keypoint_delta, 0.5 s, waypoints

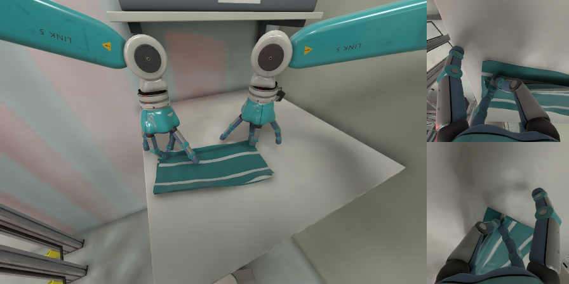R 110 270 308, 1 100 0, -10 0 -100, 0, tips 0 -4 124, 75 0 122, 0 9 123, -83 0 119. L -119 271 255, 3 98 -19, 41 16 90, 0, tips 0 3 122, 75 0 122, 0 -8 122, -85 0 118. Base. Head -6 42. Camera 297, 0 67 74, 100 0 0

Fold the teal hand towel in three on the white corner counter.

R506479480499500501499500501t500528477i500500500m500463466r500500500 L512480481484500497485498497t500475478i500500500m500535468r499500500 B500500500
